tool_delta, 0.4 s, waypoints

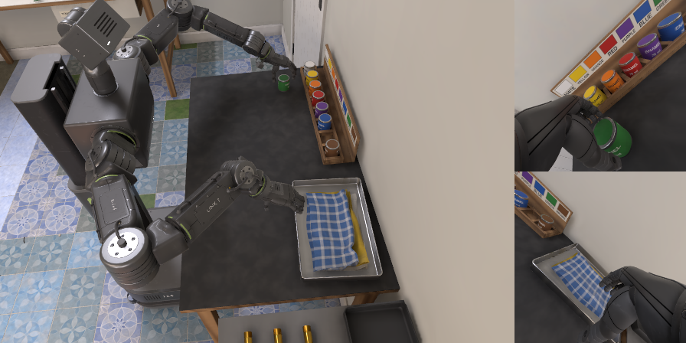R 24 846 542, 5 100 0, 100 -5 8, 72, tips 13 -3 104, 17 82 105, 3 82 105, -11 82 102, -23 82 89. L 58 947 1217, 9 100 1, -99 9 -12, 64, tips 12 -1 104, 17 -78 105, 3 -78 106, -11 -78 102, -23 -76 91. Base. Camera 998, -4 79 62, 100 5 0

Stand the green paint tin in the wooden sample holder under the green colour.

R500500500500500500501t500499500i500501500m500500500l500500500 L500502511500500500501t500501500i500500500m500500500r500500500l499497499 B500500500
